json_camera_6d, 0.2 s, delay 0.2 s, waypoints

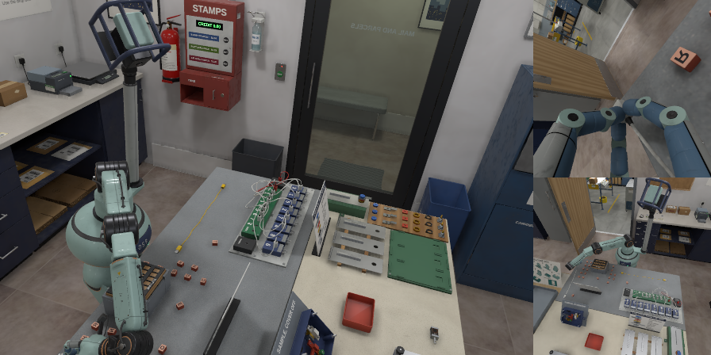R -574 518 1157, -89 28 36, 42 82 39, 5, tips 0 -5 141, 12 2 144, -13 3 144. Base. Camera 2023, 8 -85 -53
{"arm": {"position": [-0.574, 0.518, 1.157], "rotation": [0.185, -0.503, 0.844, 0.421, 0.817, 0.394], "gripper": 0.005, "thumb": [0.000, -0.005, 0.141], "index": [0.012, 0.002, 0.144], "middle": [-0.013, 0.003, 0.144]}, "base": [0.000, 0.000, 0.000]}

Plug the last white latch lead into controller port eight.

{"arm": {"position": [-0.574, 0.507, 1.151], "rotation": [0.186, -0.503, 0.844, 0.421, 0.817, 0.394], "gripper": 0.010, "thumb": [0.000, 0.006, 0.134], "index": [-0.015, -0.008, 0.125], "middle": [0.014, -0.008, 0.125]}, "base": [0.000, 0.000, 0.000]}
